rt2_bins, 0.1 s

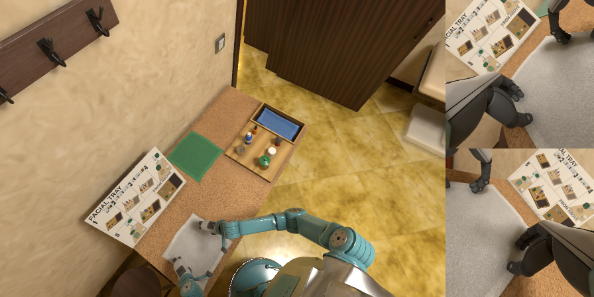R 482 -96 20, 0 1 -100, 98 19 0, 39, tips 15 20 124, 21 74 125, 4 74 126. L 487 103 19, 0 0 -100, -98 22 0, 39, tips 15 -20 124, 21 -73 125, 4 -75 125. Base. Camera 349 14 1223, 24 -40 -89, -84 -54 1

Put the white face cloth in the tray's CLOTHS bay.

0 128 128 127 128 128 128 151 128 128 128 128 128 128 128 128 128 128 128 127 128 128 128 150 128 128 128 128 128 128 128 128 128 128 128 128
